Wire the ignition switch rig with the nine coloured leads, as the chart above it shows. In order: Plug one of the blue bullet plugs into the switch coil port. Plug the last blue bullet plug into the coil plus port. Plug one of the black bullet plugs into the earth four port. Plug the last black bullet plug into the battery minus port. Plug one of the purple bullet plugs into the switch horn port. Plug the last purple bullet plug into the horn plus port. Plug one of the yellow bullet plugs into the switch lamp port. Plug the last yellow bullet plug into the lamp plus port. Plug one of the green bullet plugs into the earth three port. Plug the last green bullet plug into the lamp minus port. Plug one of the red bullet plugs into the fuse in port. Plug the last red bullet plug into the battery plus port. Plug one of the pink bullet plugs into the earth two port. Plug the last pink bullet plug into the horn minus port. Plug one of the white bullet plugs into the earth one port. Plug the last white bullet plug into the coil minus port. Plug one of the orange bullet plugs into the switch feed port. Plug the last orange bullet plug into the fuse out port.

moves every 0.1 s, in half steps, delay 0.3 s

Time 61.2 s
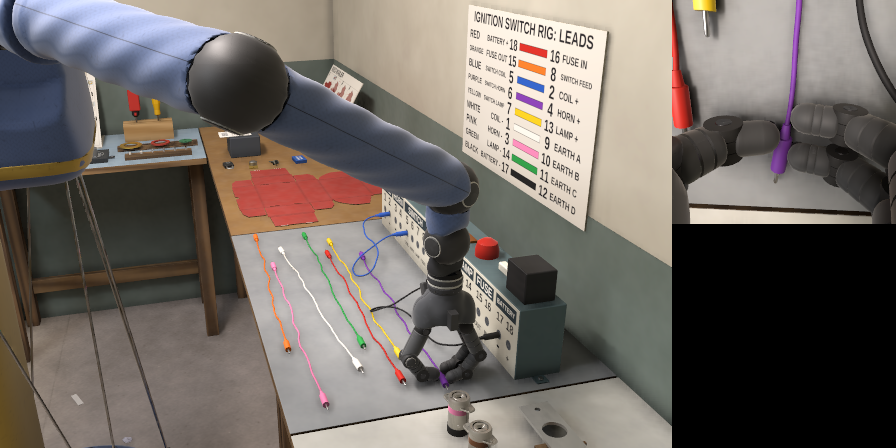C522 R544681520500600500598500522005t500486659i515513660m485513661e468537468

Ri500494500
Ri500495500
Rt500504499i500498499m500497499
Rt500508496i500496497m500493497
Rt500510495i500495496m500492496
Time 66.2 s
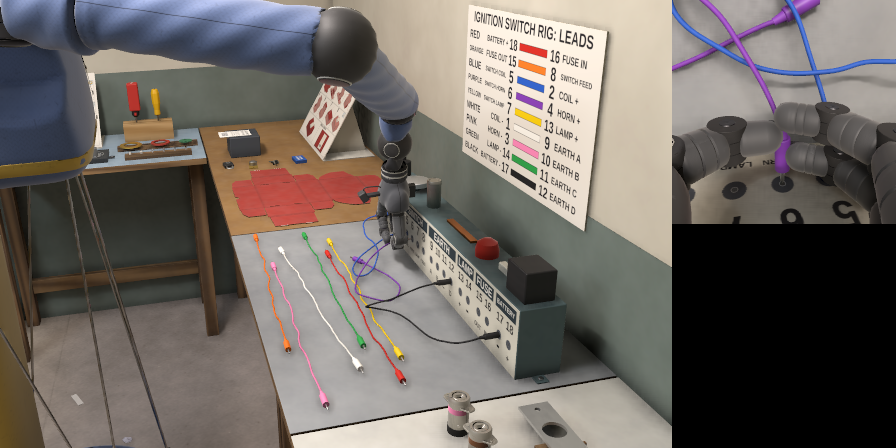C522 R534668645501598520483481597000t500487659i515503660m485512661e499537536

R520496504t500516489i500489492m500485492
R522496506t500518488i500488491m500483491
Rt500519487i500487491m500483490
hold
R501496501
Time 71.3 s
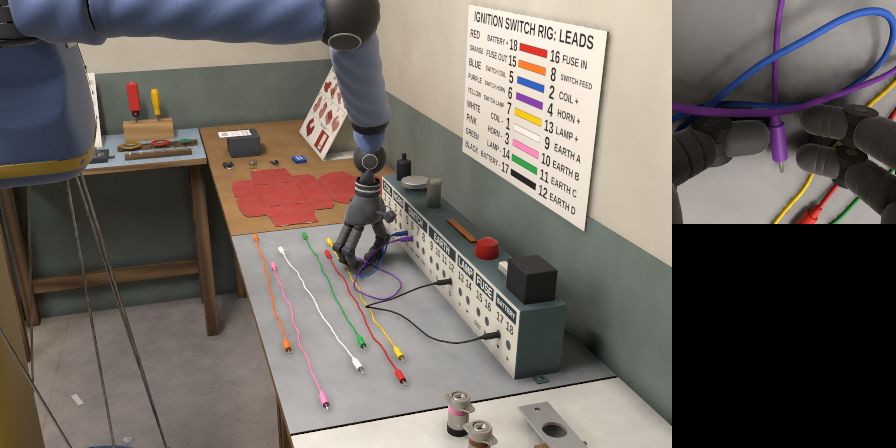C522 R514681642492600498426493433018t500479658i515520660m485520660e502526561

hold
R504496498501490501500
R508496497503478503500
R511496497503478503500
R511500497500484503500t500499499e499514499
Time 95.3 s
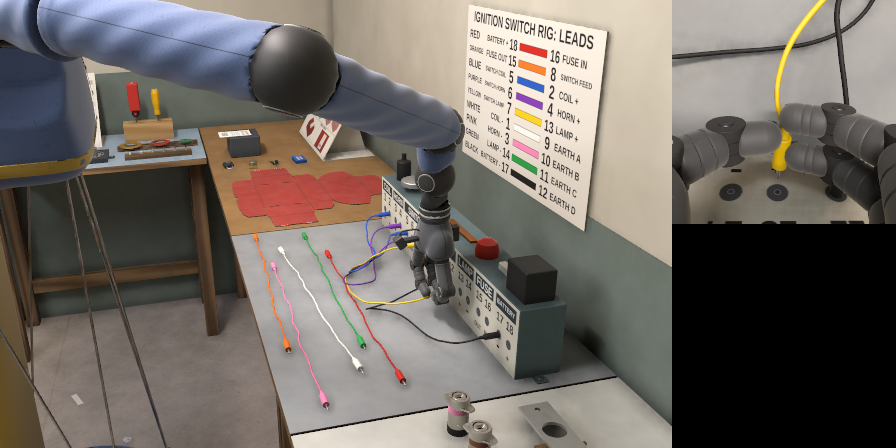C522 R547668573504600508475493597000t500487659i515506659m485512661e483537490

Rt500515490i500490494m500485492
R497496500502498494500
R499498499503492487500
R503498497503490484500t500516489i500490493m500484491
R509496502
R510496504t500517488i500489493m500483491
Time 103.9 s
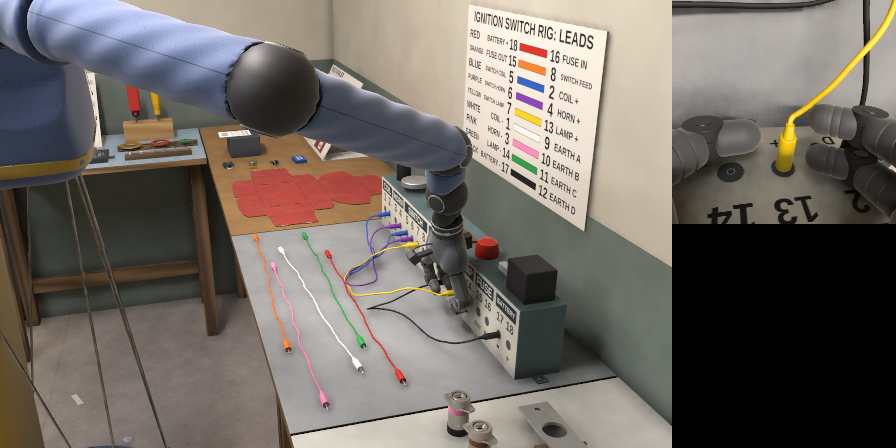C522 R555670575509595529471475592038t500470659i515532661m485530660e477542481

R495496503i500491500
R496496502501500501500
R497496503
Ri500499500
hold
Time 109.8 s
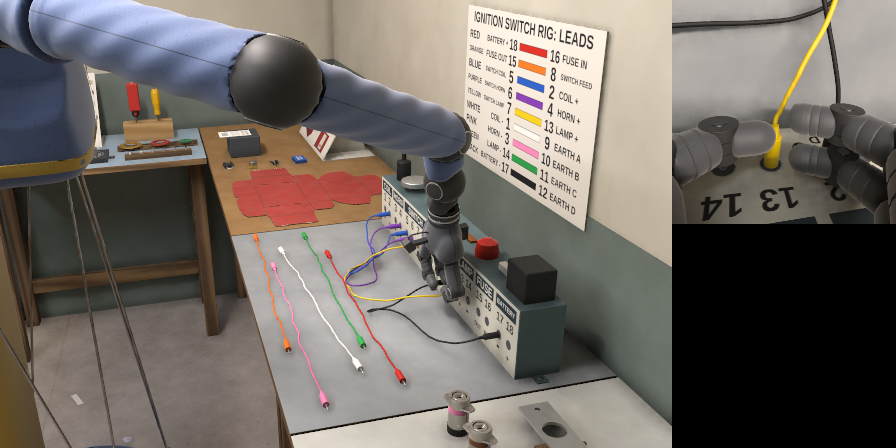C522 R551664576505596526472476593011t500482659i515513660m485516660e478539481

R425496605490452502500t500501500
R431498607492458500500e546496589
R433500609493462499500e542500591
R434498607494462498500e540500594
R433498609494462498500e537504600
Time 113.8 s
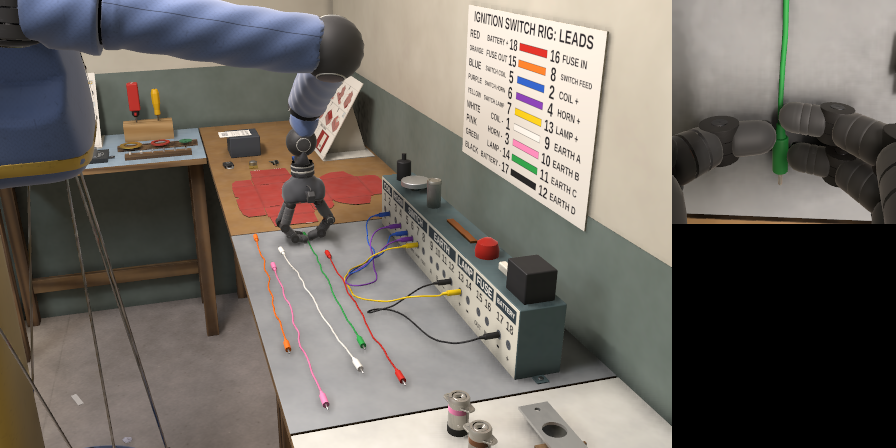C522 R479681681500600500402500478004t500483659i515505661m485513660e497545587

R498470496500502500500
R498444487500508500500t500508496m500492497
R500426457501524499500i500495497
R501424426501540496500t500509495m500492496e519458415
R511442397501552496500t500510494i500494496m500491495e516470391
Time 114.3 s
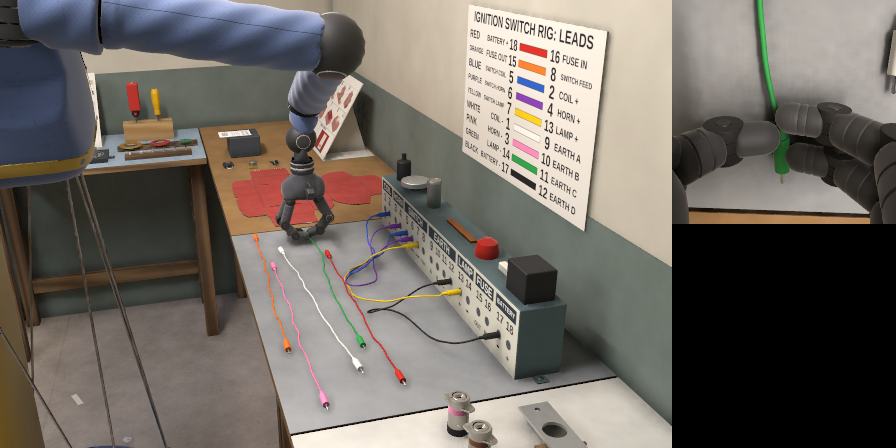C522 R479677680500600500402500479000t500486658i515504659m485512660e497544586

R520466384501560496500t500511494i500493496m500490495e510486380
R527486377500562494500e503500379
R530494376500562494500m500489495e497500380
R530496379500562494500t500512493i500492495m500489494
R533494379497562495500m500488494
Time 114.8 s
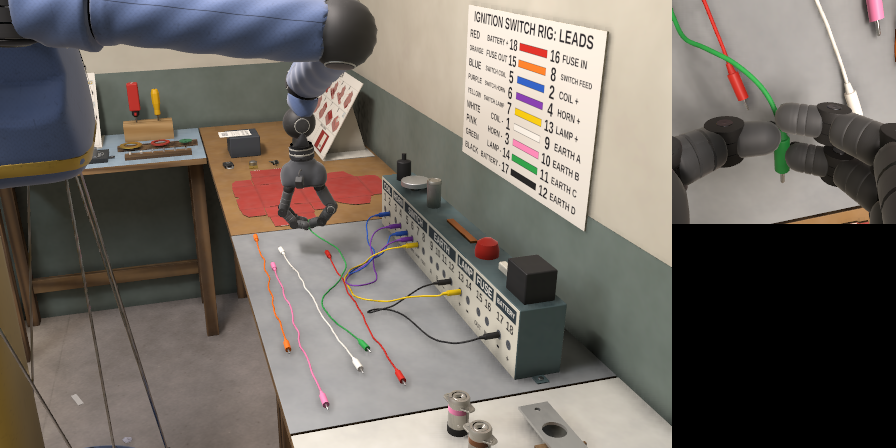C522 R482663657504600502403504522000t500486659i515503659m485512660e501535563

R538494382497560495500t500513492e487480403
R548496385497558495500i500491495e488456417
R562494394496554496500t500514491m500487493e487460421
R578494406496548496500e483482429
R595496421496540496500t500515491i500490494m500486493e485490441
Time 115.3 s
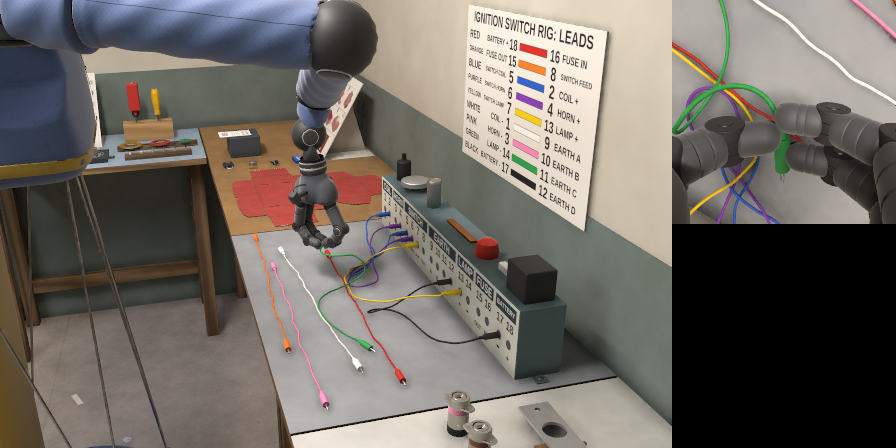C522 R492662624509600497430508570000t500487659i515503659m485512661e499533533

R605494436497532497500t500513492i500491495m500487494
R613496448497526497500t500514491i500491494m500487493
R614498459497522497500m500486493
R603510468497522497500t500516490i500489493m500485492e502506507
R586522475498520496500t500517488i500488492m500484491
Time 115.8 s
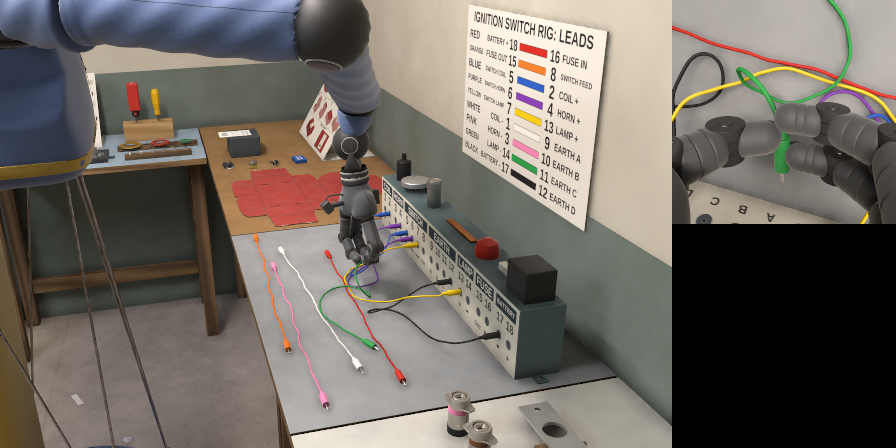C522 R516661602509599491461512591000t500487659i515503659m485512661e496527516

R563528486498514496500t500518488
R545526495498510496500i500487492m500483491
R523514501
hold
Ri500488492m500484491
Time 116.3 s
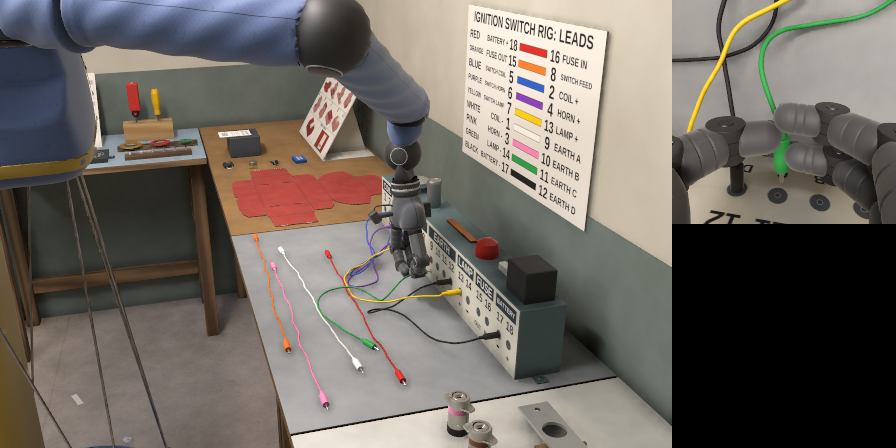C522 R540667594508599488478513597000t500487659i515503659m485512661e496529517

Rt500514491i500491494m500487493
hold
hold
Rt500511493i500494496m500490495
R502496504499502501500t500510494i500494497
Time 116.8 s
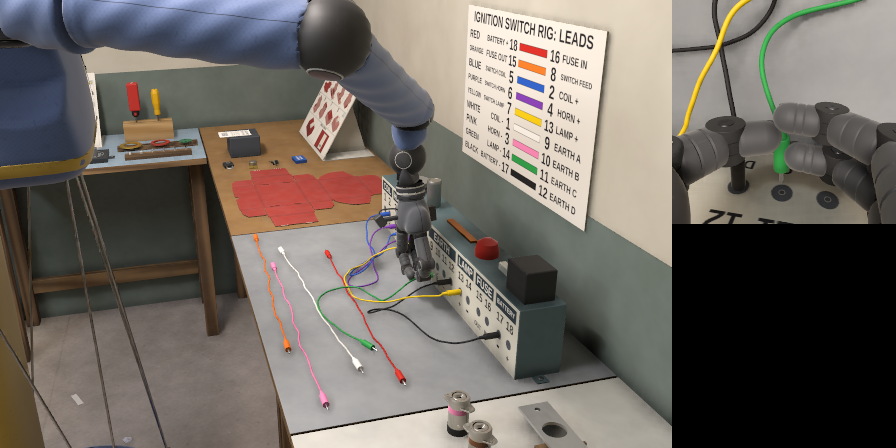C522 R542668594509599488479514597000t500487660i515502660m485511661e496531519

R507498507499504504500
R512498508499506504500
R510498506
R510496506499500501500
R512496505
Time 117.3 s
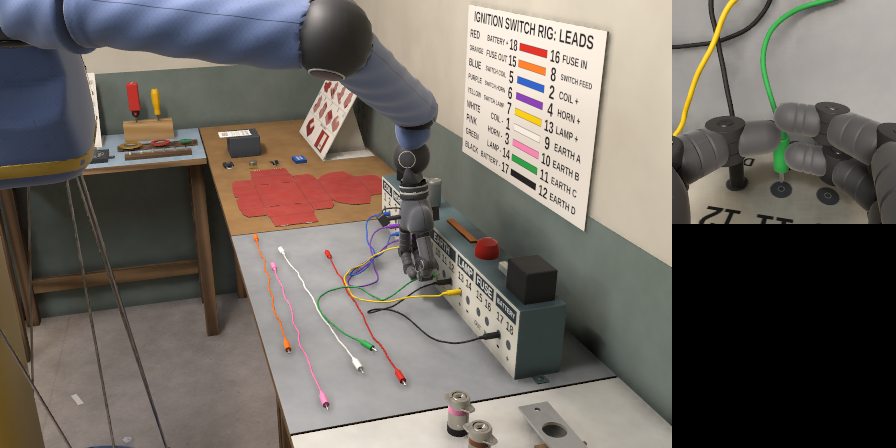C522 R543668595507599487481514597000t500486660i515503660m485511661e497531520

R514496505
R516496506t500511493i500493495
R517494507t500513492i500492494m500488494
R517494507t500515491i500490494m500487493
R517494507t500516489i500489493m500486492
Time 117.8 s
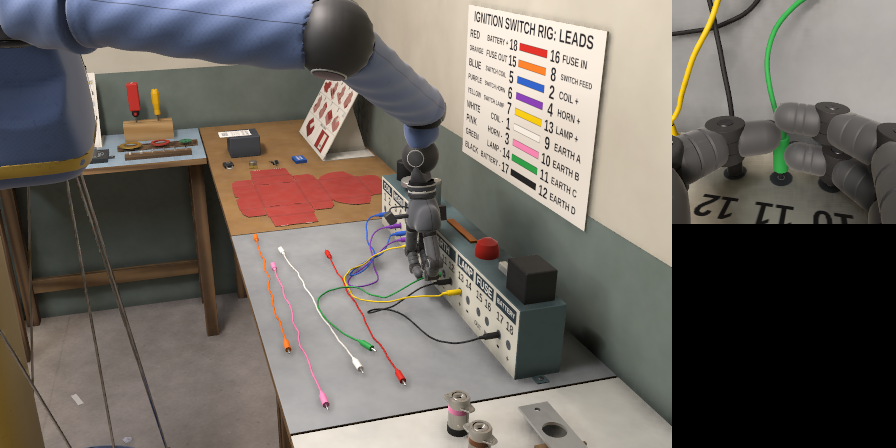C522 R547668596505599487481514597000t500486660i515503660m485511661e497532524

Rt500518488i500488492m500484491
R506496502t500519487i500487491m500483490
R499496501e500496500
R496496502
R496496502
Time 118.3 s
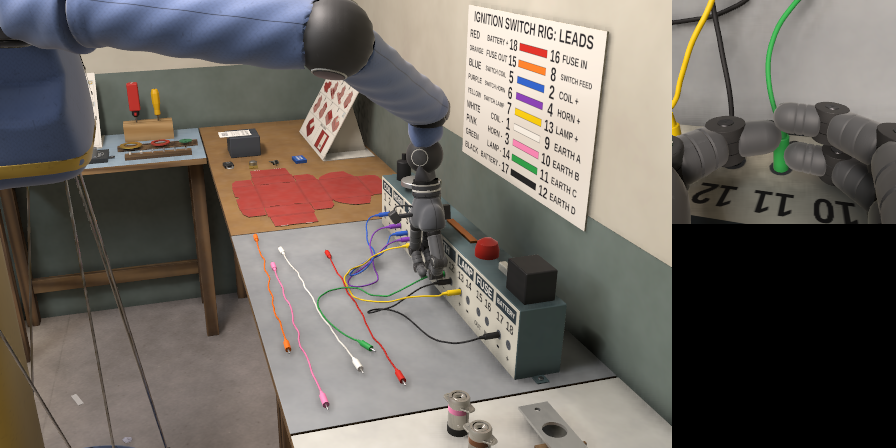C522 R549668597505599486481514597000t500486660i515503660m485511661e498532526

hold
hold
Rt500517488i500489492m500485491
R499496501t500508494i500500497m500494495
Rt500497498i500512500m500505498
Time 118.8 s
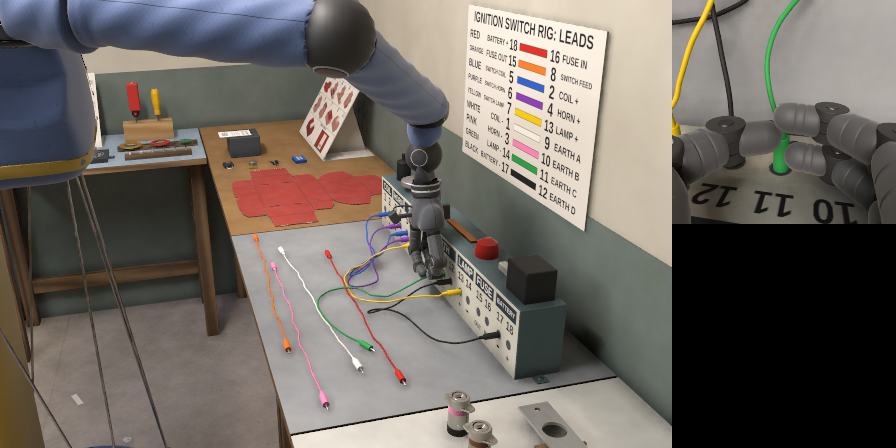C522 R549668597506599487481514597000t500487660i515502660m485511661e498531525

Rt500492499i500517500m500508499
Rt500491499i500516500m500509499
Ri500509500m500506500
Rt500498500i500503500m500502500
hold
R493486499500502500500
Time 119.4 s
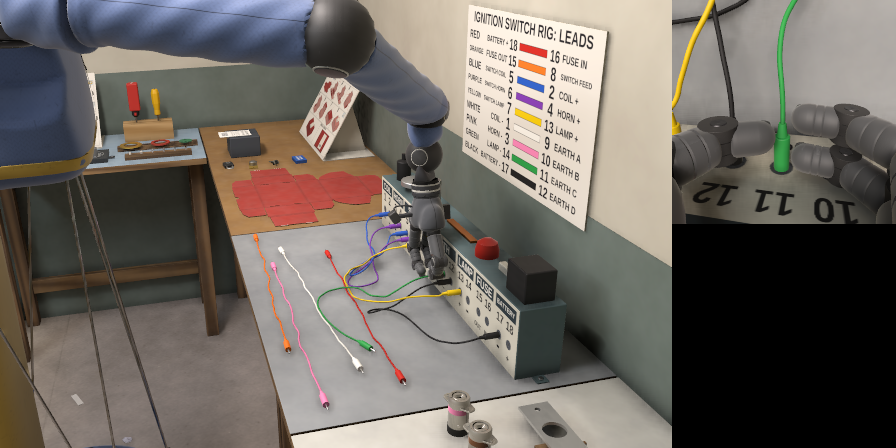C522 R549668597506599487481514597014t500481658i515517660m485518660e498531525

R484466494500506500500t500501500
R466456478503520500500
R441466453506542500500
R423480427507560501500e466508400
R423492415509568502500e455512388
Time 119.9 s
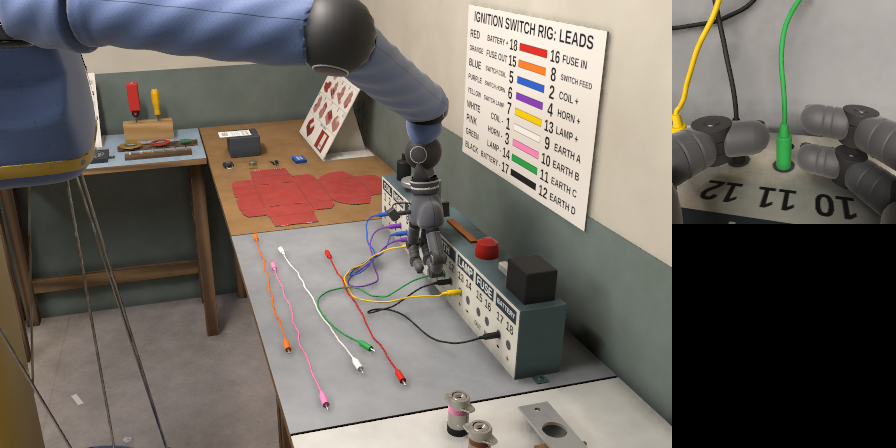C522 R547665596505599487483514598019t500478658i515520659m485520660e497530523

R427500411509572502500e446516383
R428506406510572501500e439518382
R429506408508570500500
R431510409507568498500
R436522419507558498500
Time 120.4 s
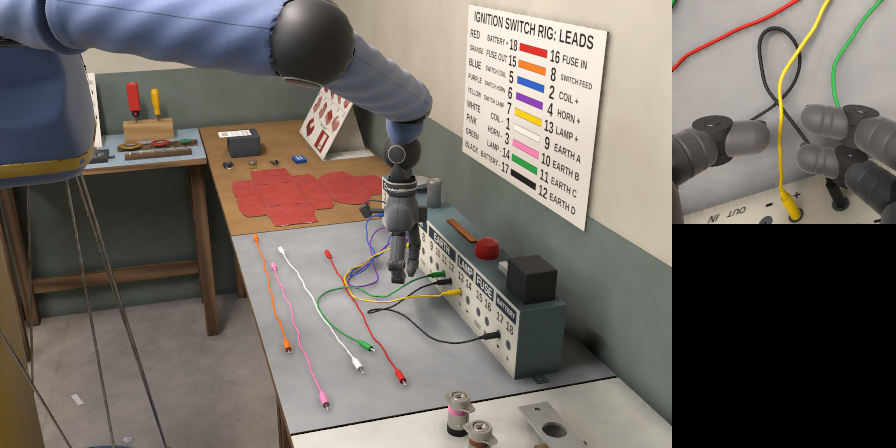C522 R530661578500600492534507594018t500479658i515520659m485520660e488530497

R444540431504544498500
R456546450503528500500
R468542466501516499500e473514470
R482526481
hold
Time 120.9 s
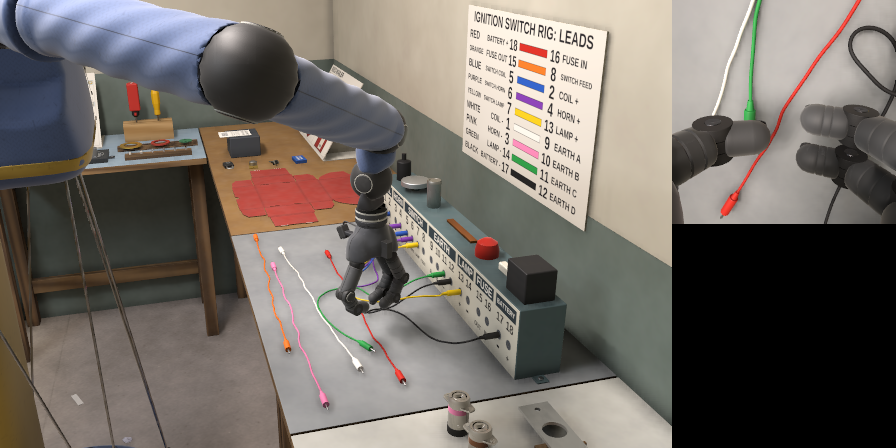C522 R513666555500600499579501562018t500479658i515520659m485520660e470535470

R496500499500500500500
hold
hold
R497512503500494500500
R497530503500488500500
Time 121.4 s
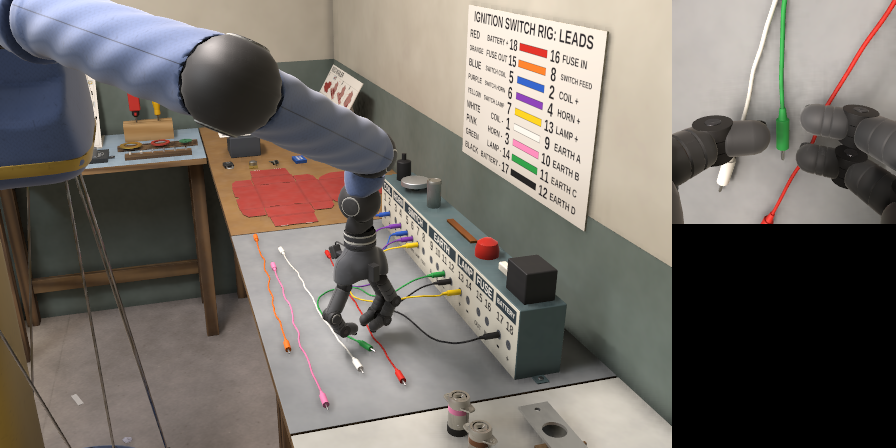C522 R509673550500600500583500556018t500479658i515520659m485520660e466537466

R496536502500490500500
R497528500t500504500i500497500m500496500
R497514500t500505500i500496500m500495500
hold
Rt500503500i500496500m500495500
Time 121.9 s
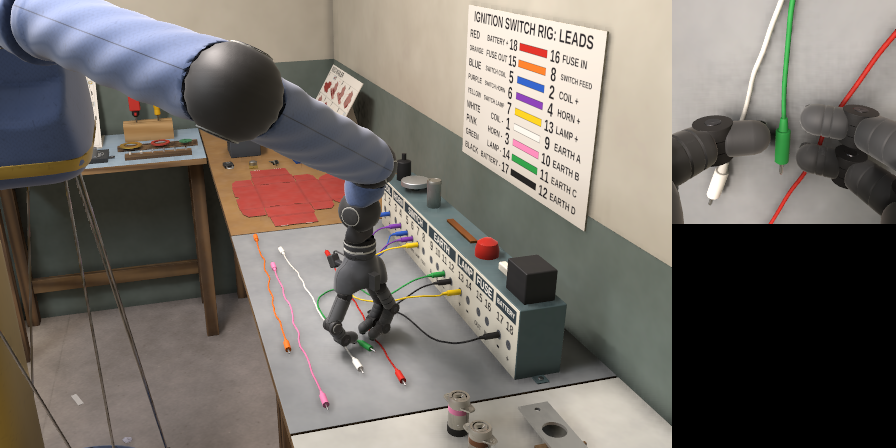C522 R509679550500600500580500560018t500479658i515520659m485520660e467540467

Rt500503500i500496500m500495500
Rt500503500i500496500m500495500
Rt500499500i500496501m500501500
Ri500496501m500501500
Ri500496501
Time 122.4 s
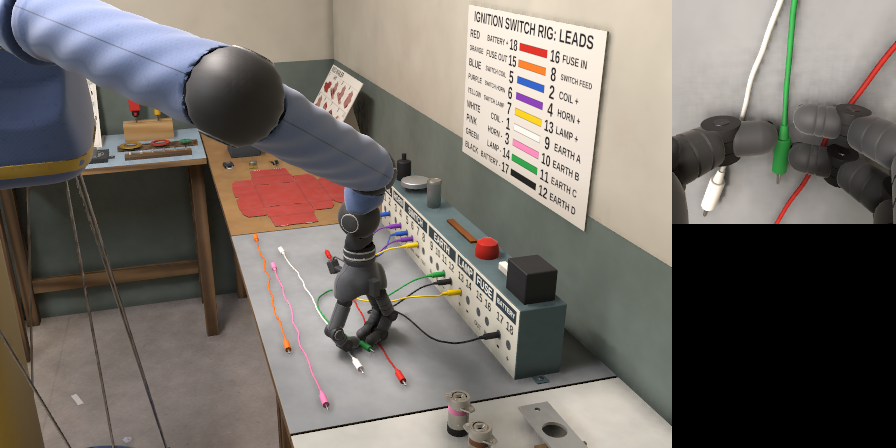C522 R509681550500600500580500560007t500484659i515515659m485514660e467541467

Ri500495500
Ri500494500
Ri500494500
Rt500504499i500498499m500498499
Rt500509496i500495496m500493497
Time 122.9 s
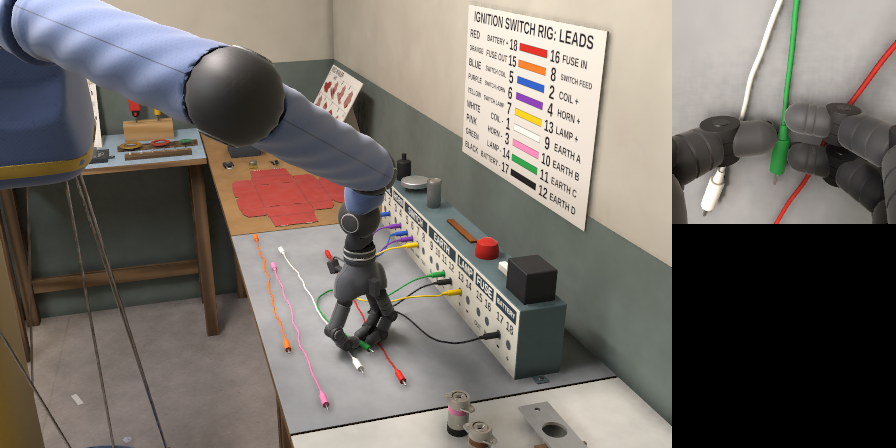C522 R509681550500600500580500560005t500483659i515509661m485514660e467541467

Rt500512494i500494495m500491496
Rt500508495i500494496m500492496
R499492501500498500500t500508496
R502468504500494500500m500492496
R510442506501488499500t500509495i500494496m500491496
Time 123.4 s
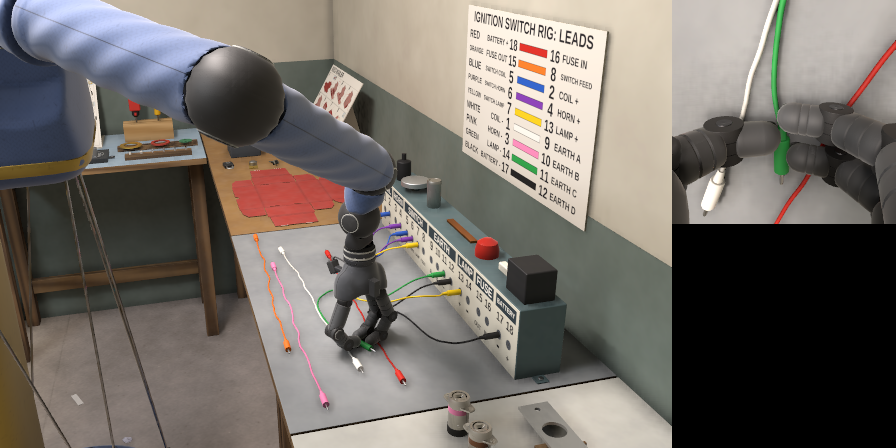C522 R509681550500600500580500560000t500486658i515505659m485513660e467541467

R533422514502464494500i500493496e501458493
R558416522505438491500t500510495m500490496
R575434530508426491500t500510494i500492496m500490495
R581462529511422491500t500511494m500489495
R584484529511422491500t500512493i500491495e518488519
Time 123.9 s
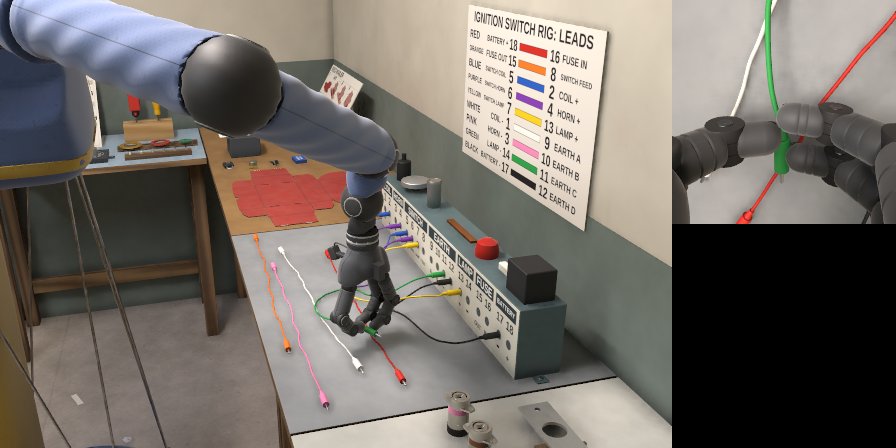C522 R512671551502600501571498570000t500487658i515504659m485512660e466536466

R585494530512424492500e527494532
R584508529512432495500t500513492i500491494m500488494e534506543
R577520528511444497500i500490494e537510549
R561530522505464497500t500514491m500487493
R548526516503482497500
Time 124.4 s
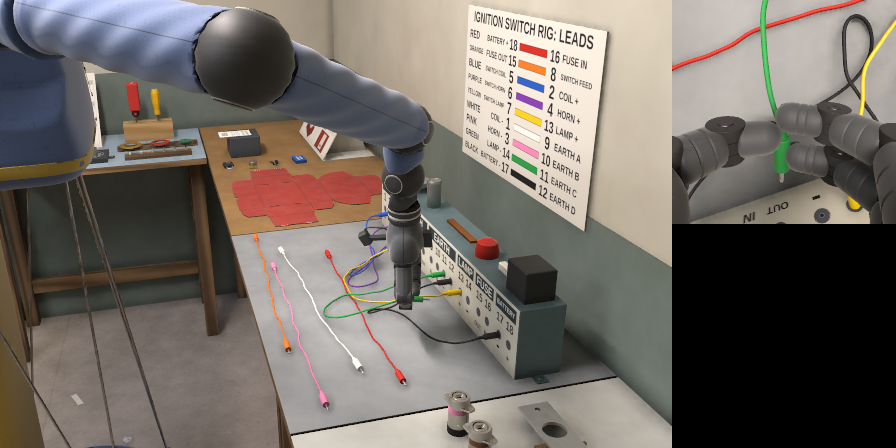C522 R534662559505599513508486599000t500487659i515504659m485512660e471530470

R525512508
Rt500515490i500489493m500486492
hold
Rt500516490m500485492
Rt500517489i500488492
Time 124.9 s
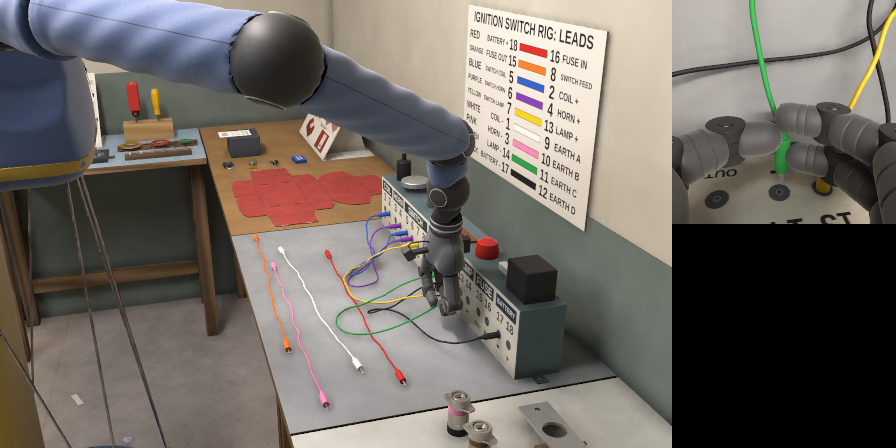C522 R550668564501598520479481596000t500487659i515503659m485512660e478533481

Rm500484492
Rt500517488m500484491
R500498503
R506498502500502500500t500515491i500489494m500486493
R510498504t500513492i500491495m500488494
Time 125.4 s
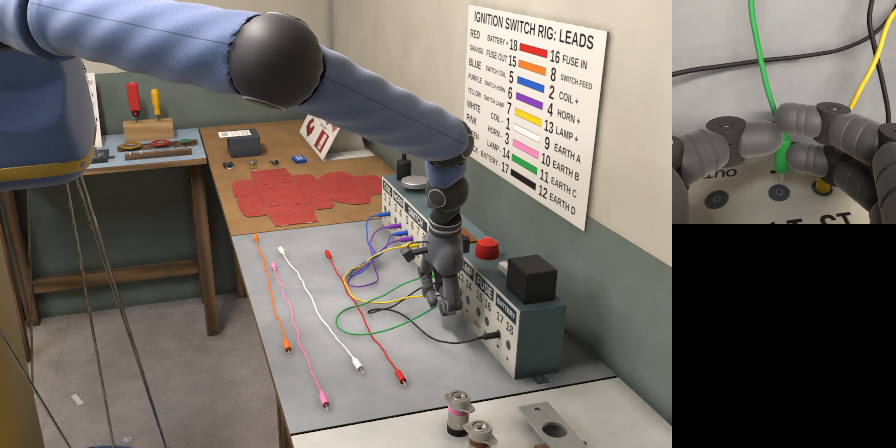C522 R550668564502598520479481596000t500487659i515503659m485512660e478533481

R512496505
R512496505m500487494
R513496503
R512494505
R516494506t500514491i500490493m500487493
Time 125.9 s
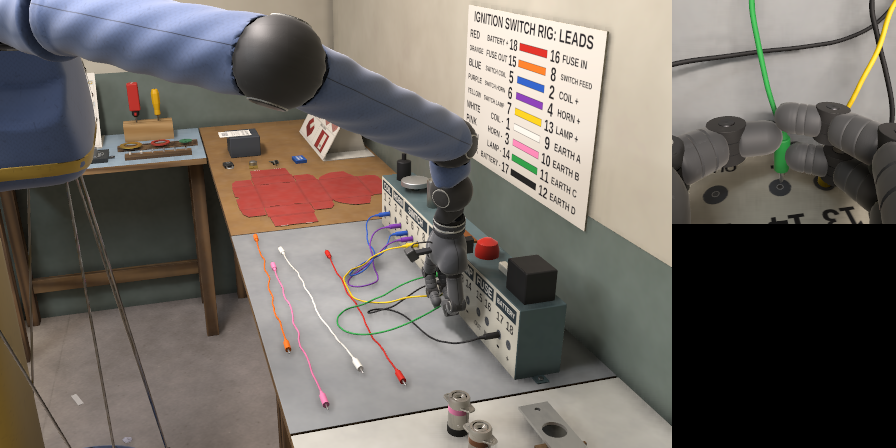C522 R552668565502598520480481596000t500487659i515503660m485512661e479533482

R517494507t500516489i500488492m500485492
R517496507t500518488i500487491m500484491
R517494507500502500500m500483491
hold
R506496502
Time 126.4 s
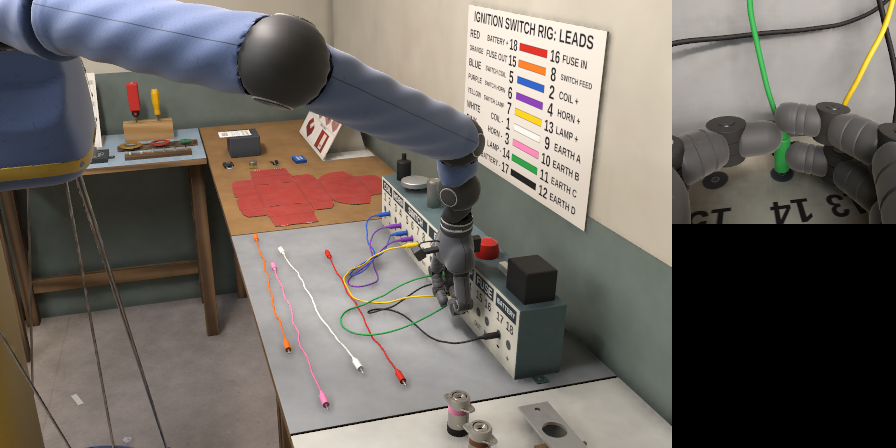C522 R555668565501598520480481596000t500487659i515503660m485512661e481534485

R499496501
R494496500
hold
hold
hold
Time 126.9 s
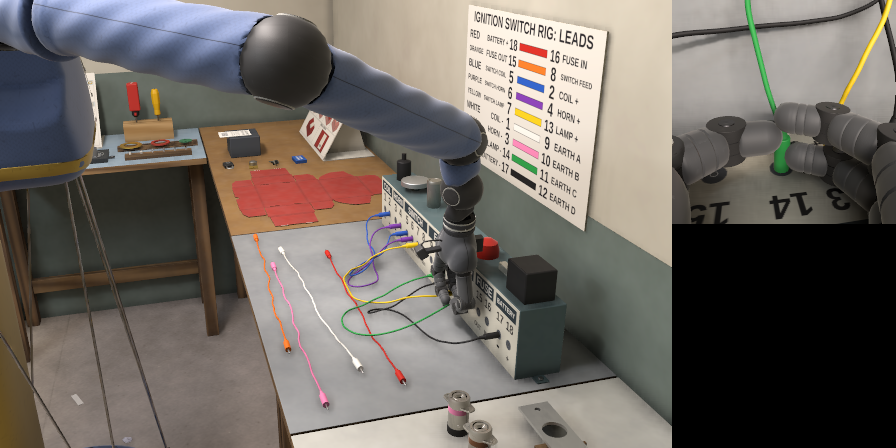C522 R556668566501598520481481596000t500487659i515503660m485512661e481534486

R496492502500498500500t500512491i500494494m500489493
R488474505500494500500t500501497i500507498m500500497
R471456512497486500500t500493500i500516500m500507499
R440456532494464500500t500492500i500516501m500509500e509470508
R415468556493442499500t500493500e518470524
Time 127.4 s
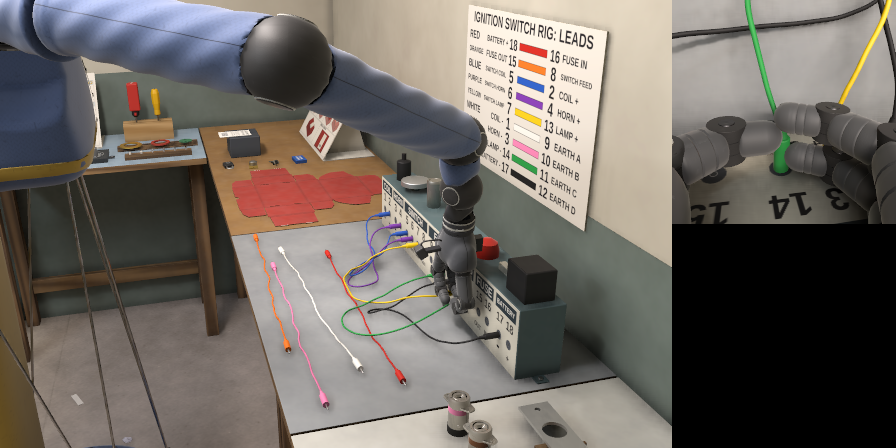C522 R556668566501598520480481596000t500487659i515503660m485512661e481534485

R411486582493434499500i500505501e528480547
R419494597493438499500e538486566
R428500605493444499500e545490582
R434502607493448499500
R434498610494450498500
